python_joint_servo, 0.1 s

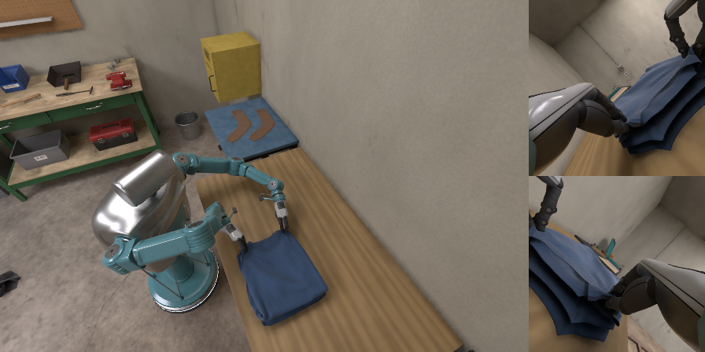R joints 123 -15 -123 104 69 -116 155, 497 -37 875, 44 -37 -82, 63 -53 57, 0, tips 16 36 125, 21 50 125, 4 49 126. L joints 70 36 -51 79 111 -44 -54, 654 96 875, 24 -52 -82, -35 74 -57, 0, tips 16 -37 126, 21 -50 126, 4 -45 125. Torso joints 178. Base. Camera 704 -497 1924, -15 65 -75, 98 20 -2
right.servo_j([2.140, -0.268, -2.140, 1.817, 1.210, -2.021, 2.700])
right.gripper.move(0.000)
right.move_thumb(0.016, 0.036, 0.125)
right.move_index(0.021, 0.050, 0.125)
right.move_middle(0.004, 0.049, 0.126)
left.servo_j([1.227, 0.629, -0.896, 1.371, 1.930, -0.760, -0.937])
left.gripper.move(0.000)
left.move_thumb(0.016, -0.037, 0.126)
left.move_index(0.021, -0.050, 0.126)
left.move_middle(0.004, -0.045, 0.125)
torso.move(0.178)
base.move(0.000, 0.000, 0.000)

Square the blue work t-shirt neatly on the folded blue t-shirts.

right.servo_j([2.135, -0.272, -2.142, 1.810, 1.209, -2.021, 2.700])
right.move_thumb(0.020, 0.077, 0.103)
right.move_index(0.018, 0.023, 0.111)
right.move_middle(0.005, 0.033, 0.117)
left.servo_j([1.221, 0.636, -0.893, 1.377, 1.932, -0.760, -0.939])
left.gripper.move(0.001)
left.move_thumb(0.021, -0.081, 0.102)
left.move_index(0.018, -0.022, 0.110)
left.move_middle(0.005, -0.033, 0.117)
